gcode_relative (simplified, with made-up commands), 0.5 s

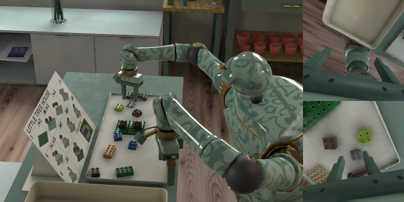R 461 -609 847, 0 1 -100, 81 -58 0, 46. L 462 163 1059, 0 0 -100, 0 -100 0, 110. Base. Camera 720 1307 2002, -16 -84 -52, -98 18 1

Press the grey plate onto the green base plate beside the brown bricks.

T1 G91 G1 X-4.1 Y-11.0 Z-5.4 A0.0 B0.0 C-1.6 S46.0
